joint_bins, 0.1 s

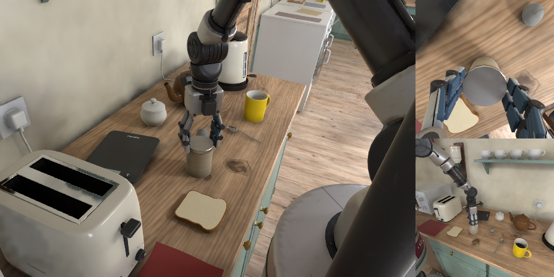R joints -9 47 99 0 34 9, 522 80 105, 0 0 -100, 0 -100 0, 73. Torso joints 193. Camera -114 351 587, 75 -34 -57, -37 -93 7

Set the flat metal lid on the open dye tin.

128 128 128 128 128 128 178 128
